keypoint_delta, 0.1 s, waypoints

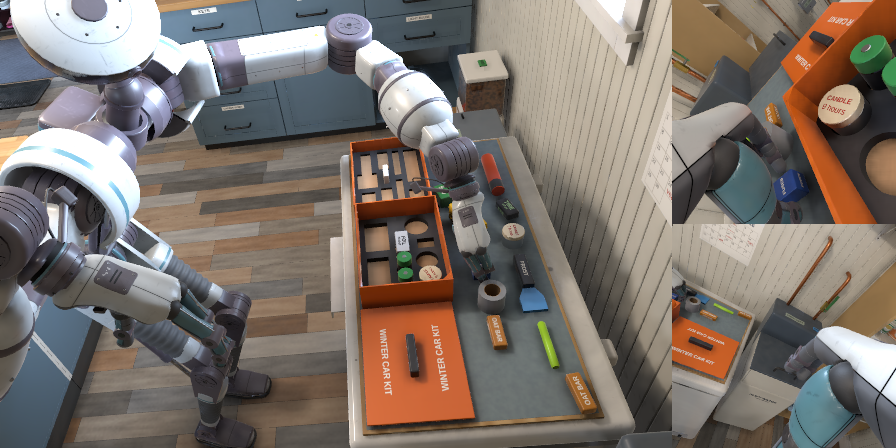R -299 601 427, 0 100 -1, 98 0 -19, 119, tips 21 -14 152, 30 130 154, 6 130 155. L 198 979 834, 27 96 -3, -4 5 100, 24, tips 22 -27 153, 22 -89 155, 9 -54 92. Base. Camera 1018, -9 69 72, 99 13 0

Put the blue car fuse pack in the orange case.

R500500499500499502500500502t500500500i500500500 L500500499500499495500501509t500495500i501505500m500499499 B500500500
